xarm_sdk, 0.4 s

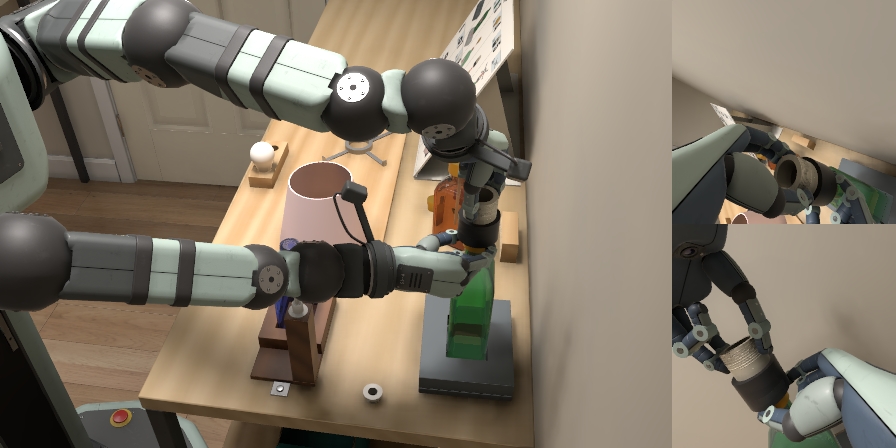R 662 244 987, 25 95 -20, 97 -25 -1, 14, tips 14 21 104, 14 58 105, 5 38 53, -8 36 46. L 663 249 1049, 1 0 -100, -10 -100 0, 32, tips 13 -16 105, 20 -60 106, 6 -60 106, -8 -34 55. Base. Camera 829 -372 1545, -38 67 -64, 89 46 -5
right.set_servo_cartesian([662.0, 243.8, 987.4, -178.1, -78.2, 73.4])
right.set_gripper_position(148)
right.move_thumb(13.9, 21.4, 104.1)
right.move_index(13.9, 58.3, 104.7)
right.move_middle(5.3, 37.7, 52.9)
right.move_ring(-8.3, 35.8, 46.4)
left.set_servo_cartesian([663.4, 249.3, 1049.1, -180.0, -0.7, -5.7])
left.set_gripper_position(338)
left.move_thumb(12.6, -15.6, 105.2)
left.move_index(20.4, -60.4, 106.1)
left.move_middle(5.7, -60.0, 106.4)
left.move_ring(-8.2, -33.7, 55.2)
base.move(0.0, 0.0, 0.0)

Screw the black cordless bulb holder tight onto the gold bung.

right.set_servo_cartesian([661.8, 243.4, 986.0, -177.6, -78.1, 72.9])
right.set_gripper_position(0)
right.move_thumb(18.0, 60.8, 83.0)
right.move_index(19.7, 18.8, 81.8)
right.move_ring(-8.3, 35.8, 46.3)
left.set_servo_cartesian([662.7, 249.5, 1048.5, -179.9, -0.1, -42.0])
left.set_gripper_position(162)
left.move_thumb(14.3, -39.6, 97.7)
left.move_index(18.2, -49.6, 102.3)
left.move_middle(5.3, -49.9, 101.4)
left.move_ring(-8.2, -33.7, 51.8)
